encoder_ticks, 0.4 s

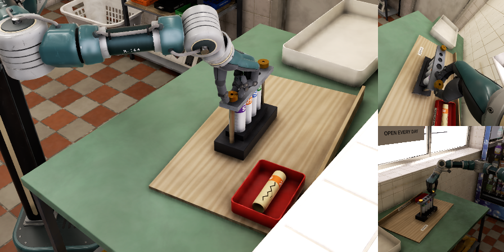R joints 88 66 -86 71 114 -64 -45, 603 -384 181, -1 0 -100, 71 70 -1, 22, tips 16 28 125, 24 65 125, 6 65 125, -10 40 65, -22 39 59. Torso joints 694. Base. Camera 530 -1219 748, -3 79 -61, 100 -1 -5
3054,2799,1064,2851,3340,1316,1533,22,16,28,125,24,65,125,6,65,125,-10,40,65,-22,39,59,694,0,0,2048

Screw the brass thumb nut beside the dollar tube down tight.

3089,2851,1012,3007,3104,1429,1994,5,16,44,120,23,59,123,6,57,122,-10,40,60,-20,40,56,695,0,0,2048
